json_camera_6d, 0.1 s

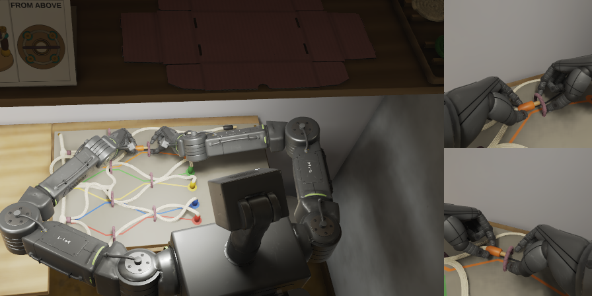R -210 -5 1626, -68 46 57, -11 -83 55, 13, tips 12 21 105, 13 57 106, 5 36 62, -9 34 56, -19 34 49. L -265 -1 1610, 41 41 81, 19 83 -52, 4, tips 13 -28 105, 13 -52 105, 6 -37 56, -9 -35 50, -18 -35 45. Base. Camera 1385, 14 -55 -82
{"right": {"position": [-0.210, -0.005, 1.626], "rotation": [-0.728, -0.308, -0.613, -0.109, -0.830, 0.547], "gripper": 0.013, "thumb": [0.012, 0.021, 0.105], "index": [0.013, 0.057, 0.106], "middle": [0.005, 0.036, 0.062], "ring": [-0.009, 0.034, 0.056], "little": [-0.019, 0.034, 0.049]}, "left": {"position": [-0.265, -0.001, 1.610], "rotation": [0.890, -0.373, -0.264, 0.192, 0.830, -0.523], "gripper": 0.004, "thumb": [0.013, -0.028, 0.105], "index": [0.013, -0.052, 0.105], "middle": [0.006, -0.037, 0.056], "ring": [-0.009, -0.035, 0.050], "little": [-0.018, -0.035, 0.045]}, "base": [0.000, 0.000, 0.000]}

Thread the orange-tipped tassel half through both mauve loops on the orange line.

{"right": {"position": [-0.212, -0.004, 1.627], "rotation": [-0.728, -0.312, -0.610, -0.102, -0.831, 0.547], "gripper": 0.013, "thumb": [0.012, 0.021, 0.105], "index": [0.012, 0.057, 0.105], "middle": [0.005, 0.037, 0.062], "ring": [-0.009, 0.034, 0.056], "little": [-0.018, 0.034, 0.049]}, "left": {"position": [-0.243, -0.003, 1.618], "rotation": [0.892, -0.369, -0.262, 0.193, 0.833, -0.518], "gripper": 0.000, "thumb": [0.014, -0.035, 0.103], "index": [0.014, -0.045, 0.103], "middle": [0.006, -0.037, 0.056], "ring": [-0.009, -0.034, 0.050], "little": [-0.018, -0.035, 0.045]}, "base": [0.000, 0.000, 0.000]}
